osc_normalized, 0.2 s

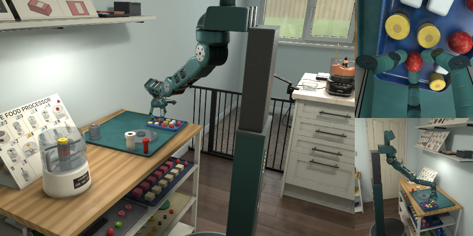R 491 -392 26, 0 0 -100, 23 97 0, 25, tips 0 -21 152, 18 10 152, -18 11 152. Base. Camera -258 1192 699, 35 -87 -35, -93 -38 2

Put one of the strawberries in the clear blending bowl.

[0.000, 0.000, 0.000, 0.000, 0.000, 0.000, 0.88, 0.000, 0.025, -0.012, -0.033, -0.013, -0.019, 0.032, -0.019, -0.019, 0.000, 0.000, 0.000]
